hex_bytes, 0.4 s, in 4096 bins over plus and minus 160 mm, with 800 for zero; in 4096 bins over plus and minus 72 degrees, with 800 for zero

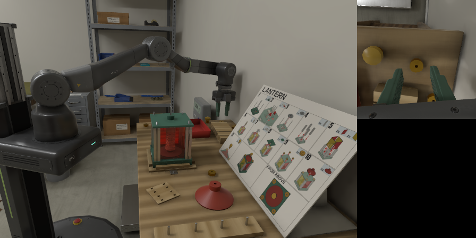R 238 352 1134, 0 100 0, 95 0 31, 39. Base. Camera 406, 1 32 95, 100 -3 0

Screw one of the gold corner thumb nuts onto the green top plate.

7F97FA836800800800A41800800800
